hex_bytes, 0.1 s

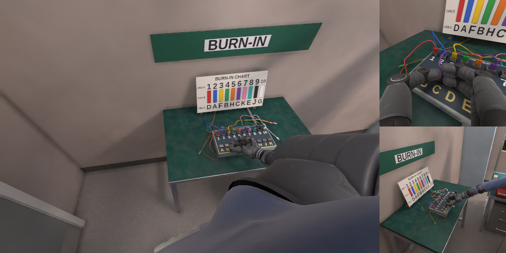R 262 870 602, -54 44 72, 82 8 57, 0, tips 0 -14 159, 15 5 160, -15 11 161. Base. Head -35 50. Camera 952, 0 77 64, 100 0 0

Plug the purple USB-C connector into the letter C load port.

7FA7FB8047DB7F07C4FF0800800800800800800800800800800800800800800
